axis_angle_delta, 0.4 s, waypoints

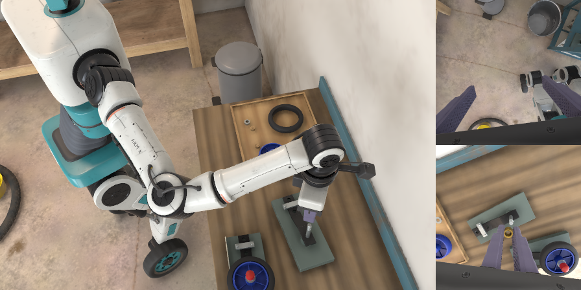R 272 -685 165, 1 1 -100, -82 -58 -1, 16. L 319 315 253, 0 0 -100, 0 -100 0, 128. Base. Camera -67 -951 994, 27 53 -80, 81 -57 -10

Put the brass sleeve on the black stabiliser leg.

right position: -0.2 -0.6 -5.0; rotation: -0.31 0.35 -0.88 1.0; gripper: 1.0
left position: 0.0 0.0 0.0
base: 0.0 0.0 0.0
